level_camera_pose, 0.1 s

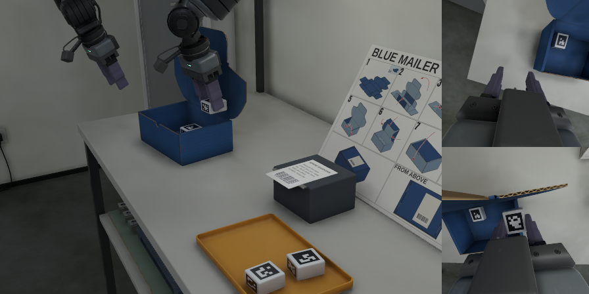R -39 375 1199, 22 97 14, 56 0 -83, 41. L -292 361 1377, 31 93 21, 57 0 -82, 50. Base. Camera 511, -2 38 93, 100 4 0
R490594550522597514556500417041 L427590594531593521557500418050 B500500500

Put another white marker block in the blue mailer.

R485599562521597515556500417031
